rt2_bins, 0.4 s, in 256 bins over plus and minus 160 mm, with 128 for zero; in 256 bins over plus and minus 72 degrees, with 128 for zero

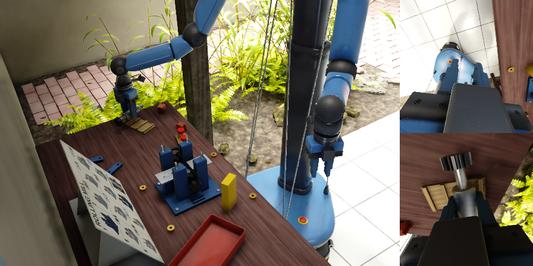R 444 -536 865, -1 0 -100, 0 -100 0, 37. L 458 315 964, 0 0 -100, 64 -77 0, 30. Base. Camera 1335 605 1778, -61 -52 -60, -61 79 -7

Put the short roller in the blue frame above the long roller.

0 152 188 158 128 128 148 254 128 128 128 128 128 128 174 128 128 128
